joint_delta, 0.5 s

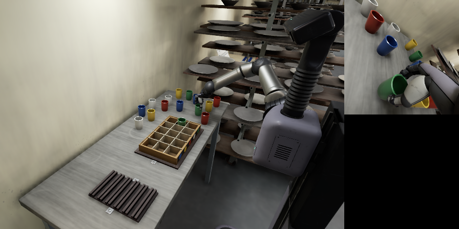R joints 140 55 5 92 -107 -38 85, 519 -446 68, 0 0 -100, 71 -70 -1, 42, tips 12 10 104, 20 64 106, 5 65 106, -9 34 49. Torso joints 770. Base. Camera 145 703 696, 38 -77 -50, -89 -46 4

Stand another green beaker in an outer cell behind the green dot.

R639487487555577410432485t501512498i499494499m500494499r500501498 B500500500
